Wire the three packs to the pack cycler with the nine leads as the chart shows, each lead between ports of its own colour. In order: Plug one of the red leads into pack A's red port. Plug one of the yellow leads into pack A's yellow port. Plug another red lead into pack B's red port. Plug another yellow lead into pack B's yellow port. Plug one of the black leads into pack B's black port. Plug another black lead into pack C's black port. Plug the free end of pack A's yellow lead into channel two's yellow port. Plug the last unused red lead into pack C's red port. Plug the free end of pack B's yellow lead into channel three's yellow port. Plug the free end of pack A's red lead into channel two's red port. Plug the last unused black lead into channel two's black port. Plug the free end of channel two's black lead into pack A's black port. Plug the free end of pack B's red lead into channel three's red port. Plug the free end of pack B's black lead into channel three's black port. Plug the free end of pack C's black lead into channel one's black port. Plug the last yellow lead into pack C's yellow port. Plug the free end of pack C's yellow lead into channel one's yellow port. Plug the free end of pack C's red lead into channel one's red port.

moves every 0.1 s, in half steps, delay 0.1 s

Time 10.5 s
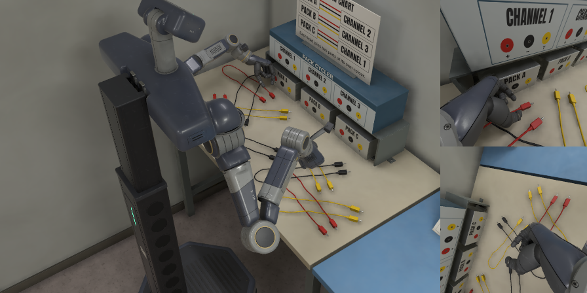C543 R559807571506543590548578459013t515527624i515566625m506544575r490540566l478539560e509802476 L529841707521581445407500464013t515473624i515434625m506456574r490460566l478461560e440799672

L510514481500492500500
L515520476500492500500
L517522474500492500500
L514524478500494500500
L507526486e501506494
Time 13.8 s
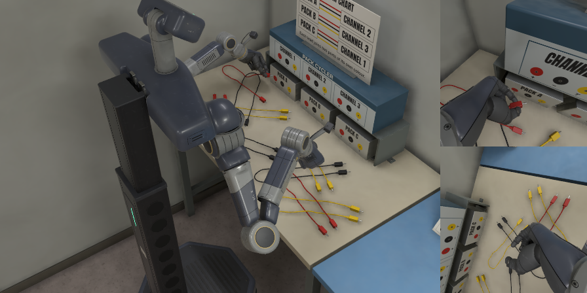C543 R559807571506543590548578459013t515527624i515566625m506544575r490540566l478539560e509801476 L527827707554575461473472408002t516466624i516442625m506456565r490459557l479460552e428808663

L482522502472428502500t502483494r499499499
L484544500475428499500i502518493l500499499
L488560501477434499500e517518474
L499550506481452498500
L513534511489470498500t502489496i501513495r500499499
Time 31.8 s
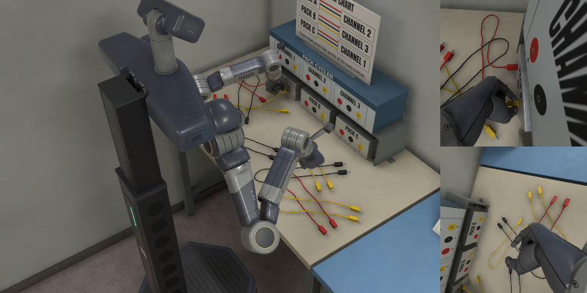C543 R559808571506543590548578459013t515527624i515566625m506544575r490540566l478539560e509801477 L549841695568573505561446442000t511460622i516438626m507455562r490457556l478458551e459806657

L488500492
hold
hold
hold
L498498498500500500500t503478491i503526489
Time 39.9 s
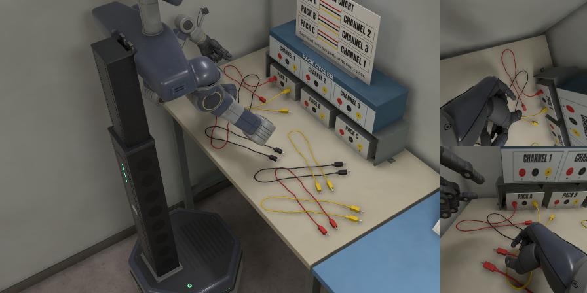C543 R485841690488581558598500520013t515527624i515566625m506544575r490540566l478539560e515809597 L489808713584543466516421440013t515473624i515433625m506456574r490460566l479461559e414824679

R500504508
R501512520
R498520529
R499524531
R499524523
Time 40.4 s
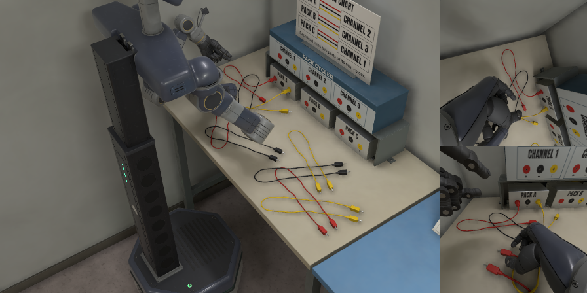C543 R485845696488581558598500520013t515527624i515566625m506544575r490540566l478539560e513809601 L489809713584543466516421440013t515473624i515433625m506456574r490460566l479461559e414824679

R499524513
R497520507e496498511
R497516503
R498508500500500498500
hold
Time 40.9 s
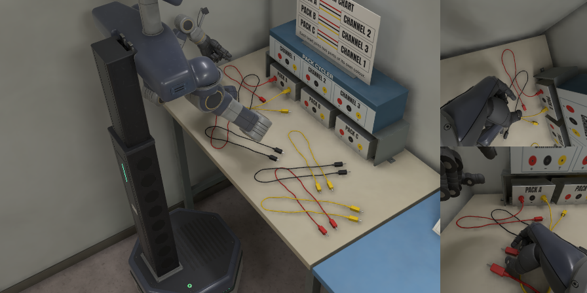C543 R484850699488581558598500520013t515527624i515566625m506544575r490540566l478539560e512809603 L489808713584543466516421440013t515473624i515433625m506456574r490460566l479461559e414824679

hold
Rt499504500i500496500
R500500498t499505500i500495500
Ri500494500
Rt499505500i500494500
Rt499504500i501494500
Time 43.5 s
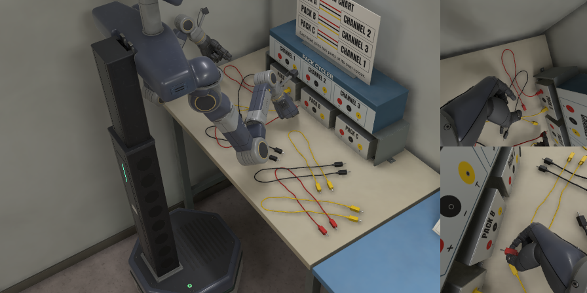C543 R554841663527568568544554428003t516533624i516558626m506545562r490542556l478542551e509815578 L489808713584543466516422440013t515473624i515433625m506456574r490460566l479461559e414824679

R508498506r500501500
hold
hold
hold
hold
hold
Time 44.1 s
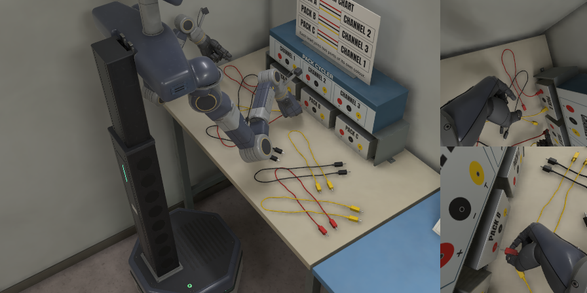C543 R557841665527568568544554428003t516533624i516558625m506545562r490543556l478542551e511814579 L489808713584543466516421440013t515473624i515433625m506456574r490460566l479461559e414824679

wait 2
R509502504498500502500
R518502508
R516500509498500502500
R512498506
R510498506
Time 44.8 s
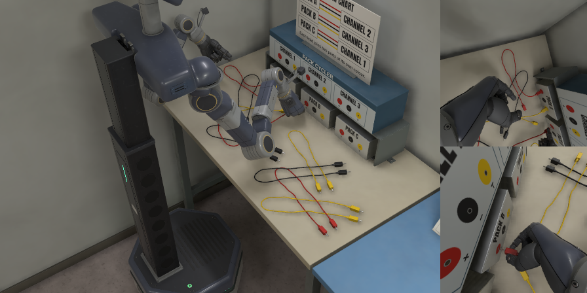C543 R560842666526569567543554428003t516533624i516558625m506545562r490543556l478542551e513813581 L489808713584543466516421440013t515473624i515433625m506456574r490460566l479461559e414824679

R507498505
hold
R502498500t502509497i501491497
Rt503511497i502489497
Rt503513496i502487495
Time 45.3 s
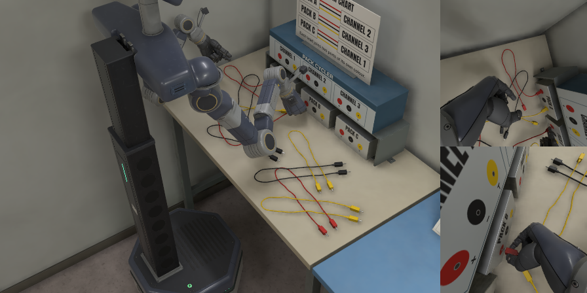C543 R562841667526570567543554428003t516534624i516558626m506545562r490543556l478542551e514812582 L489808713584543466516421440013t515473624i515433625m506456574r490460566l479461559e414824679

Rt503514496i503485495
Rt503516495i503484494
Rt503518494i503482493
Rt503517494
R502498502500502500500t503520493i503479491
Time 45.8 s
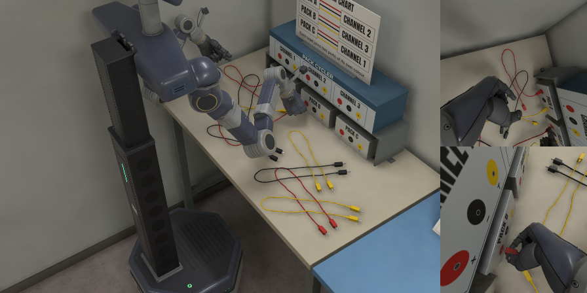C543 R562841667526570567543554428002t516534624i516558626m506545562r490543556l478542551e514812582 L489808713584543466516421440013t515473624i515433625m506456574r490460566l479461559e414824679

R501498506500512500500t504523491i505476489
R502496510498522502500i502475488e516486527
R503494514498522502500t506522491i498474487
R505496511497520503500t508523491i503475488
R508496508497520503500
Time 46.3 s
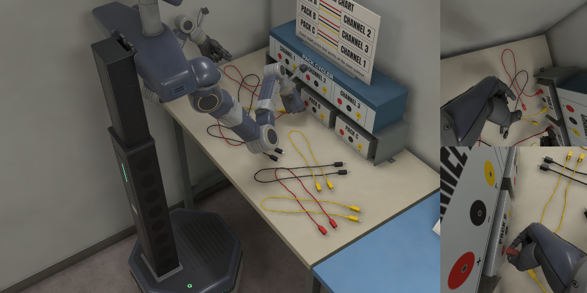C543 R562841669534571562531554421001t513535624i516558626m506545562r490543556l478542551e517809589 L489808713584543466516422440013t515473624i515433625m506456574r490460566l479461559e414824679

R512498509498520500500
R512498508e495498524
R513496505t511522491e491502516
R512496508
R509498510
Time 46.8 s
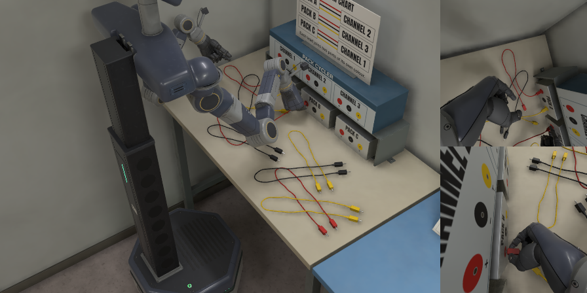C543 R564841669539573556521552418000t511537623i518558626m506545562r490543556l478542551e517808593 L489808713584543466516422440013t515473624i515433625m506456574r490460566l479461559e414824679

R510500510t513521491
R512502509
R514502507
R513500503
R511496504t513520492i503474488
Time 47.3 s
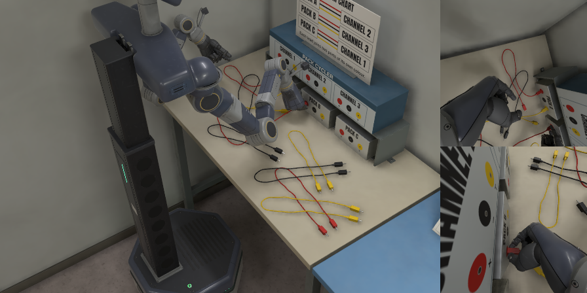C543 R564841670539573557522552418000t513537623i518559626m506545562r490543556l478542551e517808593 L489808713584543466516421440013t515473624i515433625m506456574r490460566l479461559e414824679

R512494506500502500500
R510496508
R509498510
R509500510
R510502508503498497500t515520492i505475489
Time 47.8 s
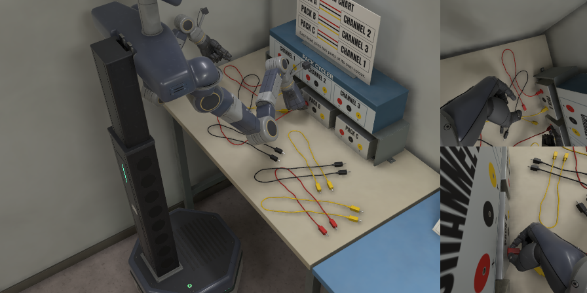C543 R565841670539574556521552417000t513537623i516559626m506545562r490543556l478542551e517807595 L489808713584543466516422440013t515473624i515433625m506456574r490460566l479461559e414824679

R505502503503492497500
R498500498503486497500
R492500494503484497500
R490500492503486497500
R488498492
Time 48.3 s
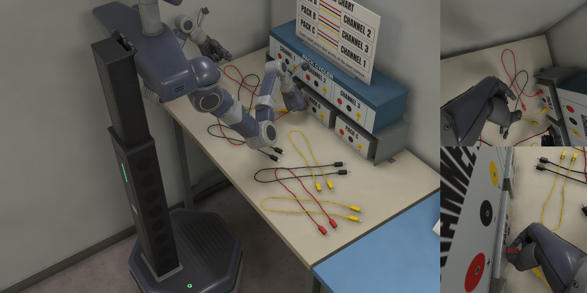C543 R564841670534571561530553421001t518536623i516559626m506545562r490543556l478542551e515811589 L489809713583543466516421440013t515473624i515433625m506456574r490460566l479461559e414824679

Rt507521492i505475489
hold
hold
R498498498t503521491
hold
hold
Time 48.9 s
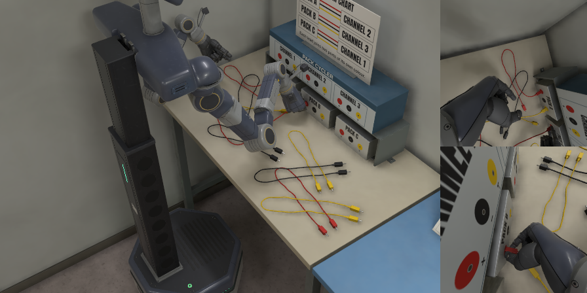C543 R563841669533571562532554422001t521536624i516558626m506545562r490543556l478542551e514811589 L489808713584543466516421440013t515473624i515433625m506456574r490460566l479461559e414824679

R497498497500500500500
Rt502513496i503484494
R495498495t500502499i500497499
R495496495t500499500i500501500
Rt500498500i499502500
Rt500497500i500503500
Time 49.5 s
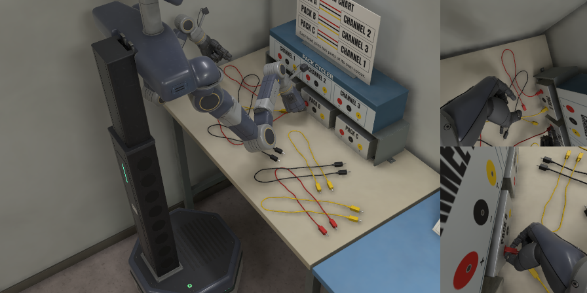C543 R563841669533571562532554422004t520534624i515561626m506545562r490543556l478542551e514811588 L489808713584543466516421440013t515473624i515433625m506456574r490460566l479461559e414824679

Rt499494500i499506499m500500502r500499501l500499501
Rt497494500i500506499r500500503
Rt496496500i500504499m500499507r500499505l501498505
Ri500501500m500499504r500499503l501499503
Rt498499500m500499507r500498506l501499503
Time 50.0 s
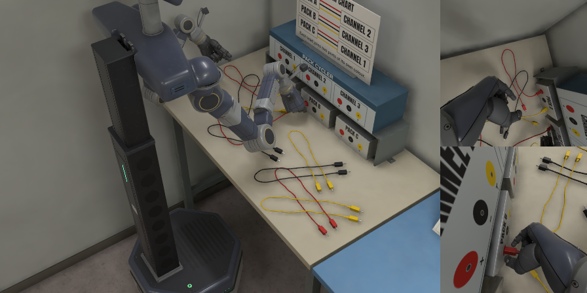C543 R563841669533571562532554422013t517528624i515568625m506544567r490542560l478540554e514811588 L489808713584543466516421440013t515473624i515433625m506456574r490460566l479461559e414824679

Rm500500505l500499504 L498498498
Rt499499500i500499500m500500505r500499504
R497496495r500500502l500500503 L503500493504504499500
R494492491 L518504481510518500500
R492484483r500500501 L537508463518534498500
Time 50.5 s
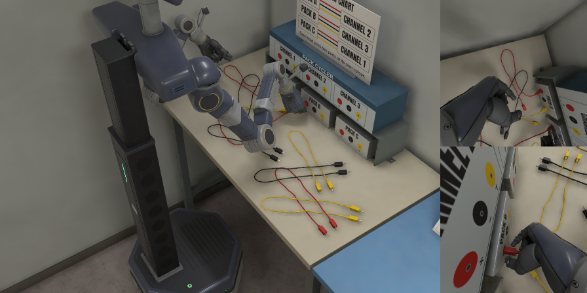C543 R562840668533571562532554422013t516527624i515567625m507543573r490541565l478539559e514811588 L491809711581544462512424437013t515473624i515433625m506456574r490460566l479461559e414824679

R488474476m500500501 L555512446528550496500
R484466467504498499500 L571516433536560494500
R482464457508494498500 L577518425537564492500
R480466447512490499500 L580518420537562490500
R478464439516486498500e452526443 L584518417534560488500e518490545
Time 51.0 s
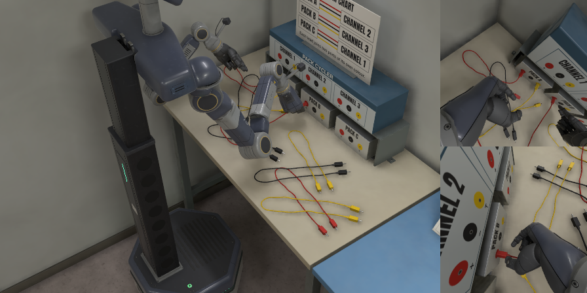C543 R558832658531567568536558427013t516527624i515567625m507543574r490540566l478539559e508816580 L509814693556556439467447422013t515473624i515433625m506456574r490460566l479461559e416824682

R477460434518484498500 L585518415532558487500
R473456428518484500500 L585520415531558485500
R472452424519484502500 L587520414531558485500
R472452422519484504500 L587520414529558483500
R474452422518484506500 L587518413529560481500e576460556
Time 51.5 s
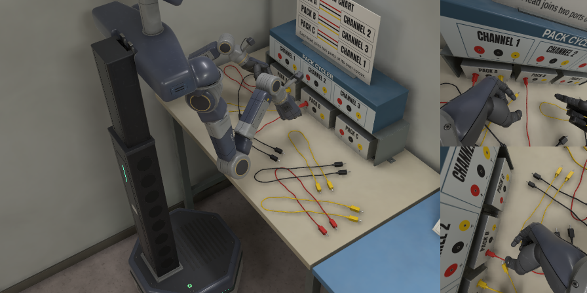C543 R551820641520555581545568442013t516527624i515567625m507543574r490540566l478539559e491822570 L530820671530568434425473439013t515473624i515433625m506456574r490460566l479461559e425820694

R474454424518484506500 L585518413530562479500e587452548
R477460434516484507500 L577516423528556479500e585452530
R483472453512488506500 L558512440521542483500e567462514
R489482470505492505500 L538506461511528487500e544474504
R493490487 L517500484505512493500
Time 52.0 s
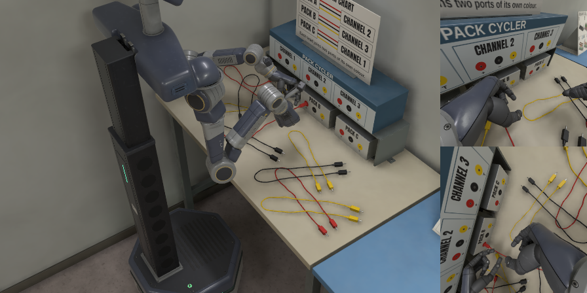C543 R545809624506543590547578459013t516527624i515567625m507543574r490540566l478539559e480824569 L550825650510581442402499482013t515473624i515433625m506456574r490460566l479461559e449807705

hold
R496500501
hold
hold
hold
R498500502 L498500500
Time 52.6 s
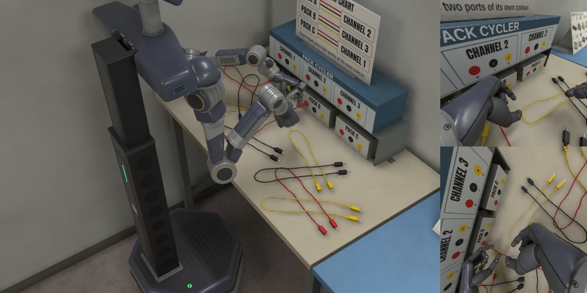C543 R545809623506543590547578459013t516527624i515567625m507543574r490540566l478539559e481824569 L550825650510581442402500483013t515473624i515433625m506456574r490460566l479461559e449806705

hold
hold
hold
B500498500
B497492500
B492482500
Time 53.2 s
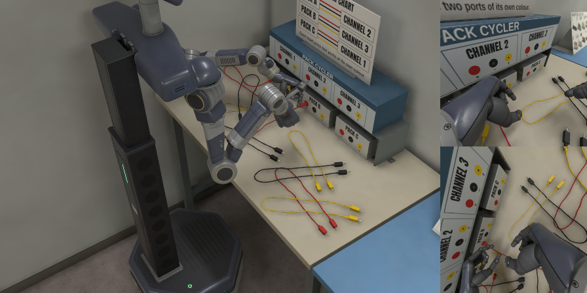C543 R545809623506544590547578459013t516527624i515567625m507543574r490540566l478539559e481824567 L551825649510581442402500483013t515473624i515433625m506456574r490460566l479461559e449806703

R499500494502500500500 B487471500
B484462500
B480454499
B477448499
B476444499
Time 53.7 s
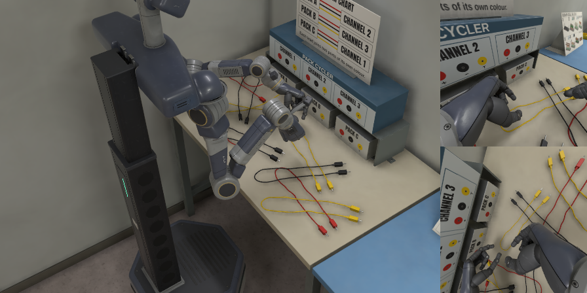C543 R549809598506543590547578459013t516527624i515567625m507543574r490540566l478539559e484824544 L554825624510581442401500483013t515473624i515433625m506456574r490460566l479461559e453806679

R498498498 B475442499
B475441499
B476443500
B477447500
B479453499
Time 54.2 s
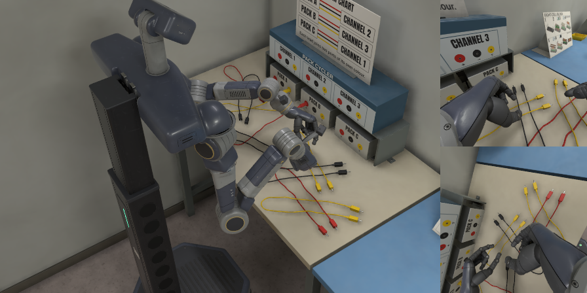C543 R554809563506543590547579459013t516527624i515567625m507543574r490540566l478539559e489824509 L560825590510581442401500483013t515473624i515433625m506456574r490460566l479461559e458806645

B483460499
B487469499
B491479500
B495490500
hold
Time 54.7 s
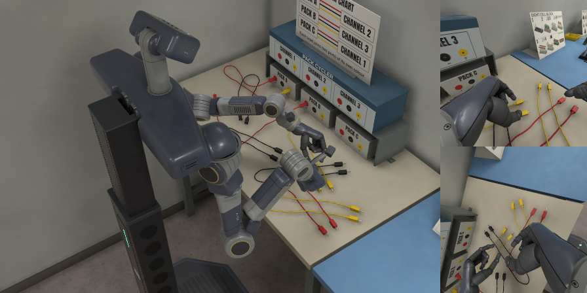C543 R556809547506543590547579460013t516527624i515567625m507543574r490540566l478539559e492824494 L562825573510581442401500483013t515473624i515433625m506456574r490460566l479461559e461806630

hold
hold
hold
hold
hold
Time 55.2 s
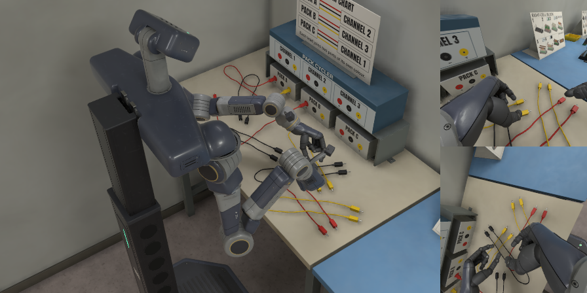C543 R556809548506543590547578459013t516527624i515567625m507543574r490540566l478539559e492824493 L562825574510581442401500483013t515473624i515433625m506456574r490460566l479461559e461806629

hold
hold
L496522501
L494546501
L496562499
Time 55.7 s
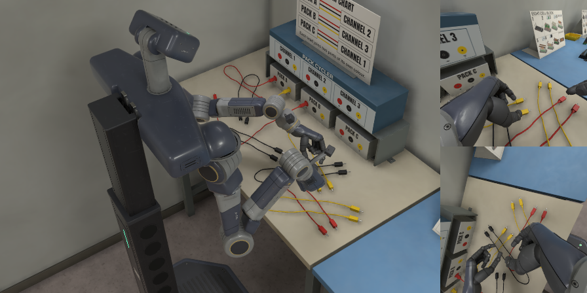C543 R556809548506543590547578459013t516527624i515567625m507543574r490540566l478539559e492824493 L561830574510581442401500483013t515473624i515433625m506456574r490460566l479461559e459808628

L498564498
L496546499
L496522501
hold
hold
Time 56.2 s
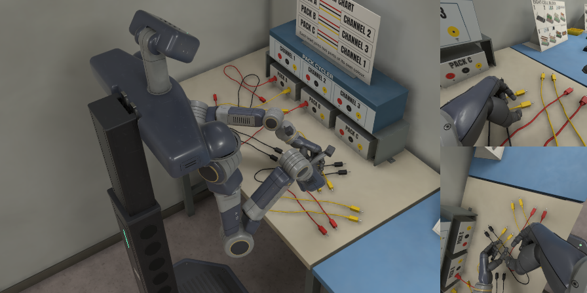C543 R556809548506543590547578459013t516527624i515567625m507543574r490540566l478539559e492824493 L561841574510581442401500483013t515473624i515433625m506456574r490460566l479461559e457811625

hold
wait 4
L504504489500502500500
L510512479
L512518473500502500500
L514522470500502498500
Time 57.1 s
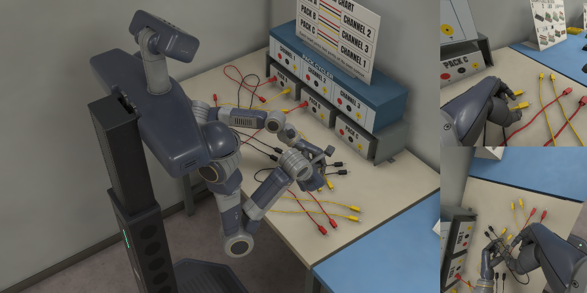C543 R556809548506543590547578459013t516527624i515567625m507543574r490540566l478539559e492824493 L563843571509581442401500484013t515473624i515433625m506456574r490460566l479461559e458811624

L509524475
L503524485e507498496
L498522490
L499516494
L497508497
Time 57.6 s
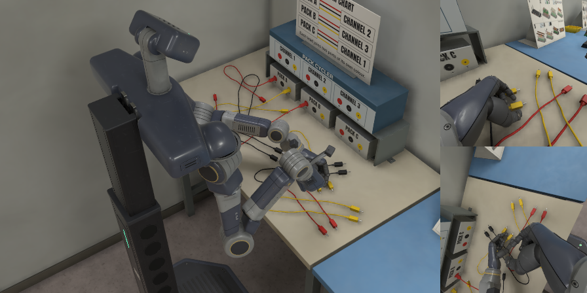C543 R556809548506543590547578459013t516527624i515567625m507543574r490540566l478539559e492824493 L565849566509581442401500485013t515473624i515433625m506456574r490460566l479461559e461810622

hold
hold
Lt499496500i500504500
L498500500t499495500
Li500505500
Lt499495500i500505500
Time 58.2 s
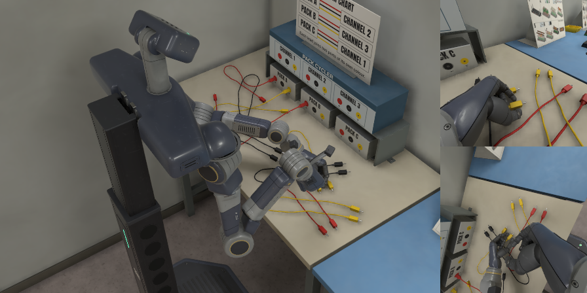C543 R556809548506543590547578459013t516527624i515567625m507543574r490540566l478539559e492824493 L565850566509581441401500485008t516469625i515436625m506456574r490460566l479461559e461810622

Lt499495500i500505500
L498498500t499495500i501505500
L498488500
L498474500t499493498i501507498m500500499r500500499
L497452507498494500500t501487495i502512495m500500497r500500497l500500497
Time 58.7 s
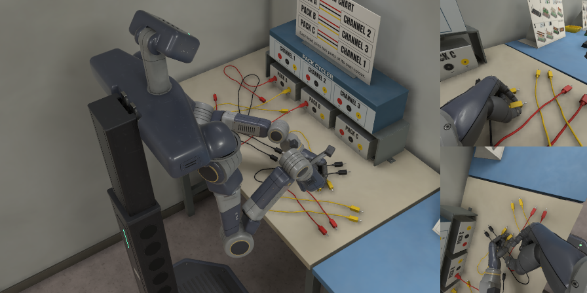C543 R556809548506543590547578459013t516527624i515567625m507543574r490540566l478539559e492824493 L565847566509581442401500485003t515466625i516440626m506456574r490460566l479461559e461810622

L496432517497486503500t501491497i501509497l501500497
L495410534495472507500i501508497m500500497r500500497
L494396546494458512500t501491497m500500497r500500497l501499498e507488513
L494390553492450512500t502489496i502511496m500500497l501500498e518482514
L494390557491448512500t502487496i502512496m500500497r500500497l500500498e528476514
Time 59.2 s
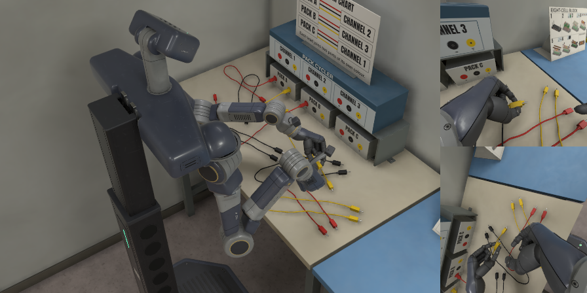C543 R556809548506543590547578459013t516527624i515567625m507543574r490540566l478539559e492824493 L565825574519579442408493460002t515465624i516441625m506456570r490460562l479460556e461809624

L494400565489446513500t502485495i502514495m500500497r500500497l500500498e531472511
L494418573487442513500t502484494i503516494m500500497l500500498e529474510
L491452588484434512500t502482493i503517493m500500497r500499498l500499498e518484506
L491482605480426513500m500500497r500499498l500499498e507494505
L491496615478422511500t502483494m500500497e504494501
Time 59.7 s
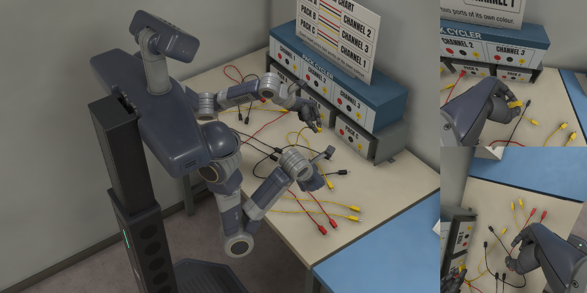C543 R556809548506543590547578459013t516527624i515567625m507543574r490540566l478539559e492824493 L564805599545575451453473416001t516464624i516441625m506456565r490460558l478460552e467803627

L491504613477422509500m500499498r500499499l500499499e506494501
L491520605479426507500
L493540594481434504500
L495570577484442504500r500499499
L496598563486450501500
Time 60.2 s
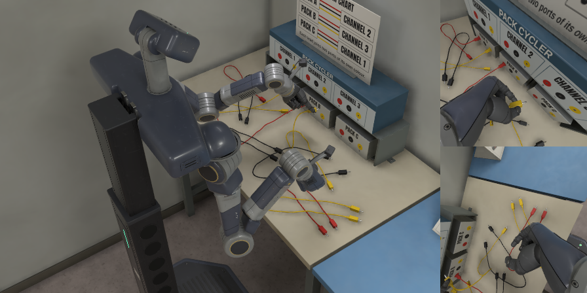C543 R556809548506543590547578459013t516527624i515567625m507543574r490540566l478539559e492824493 L564811626565570472510456411002t516464624i516441625m506455563r490459557l478459551e467804626

L496608556487454499500e478524485
L496606554489458498500e485516489
L503586549491466498500
L513562538493476497500
L521534530496488499500
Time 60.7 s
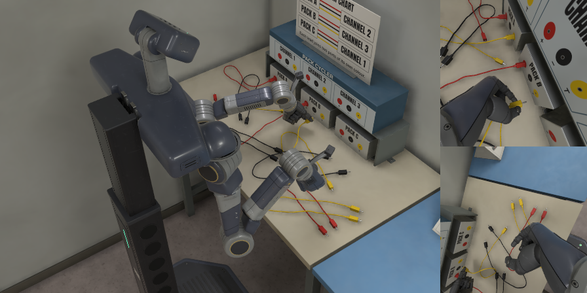C543 R556809548506543590547578459013t516527624i515567625m507543574r490540566l478539559e492824493 L565838641573568491541446426002t516464624i516441625m506455563r490458556l478459551e463809622

L525512519498496500500
L517500512
L508498506t502485495i502515495r499499499
Lt502491497i502509497
Lt501493498i501507498
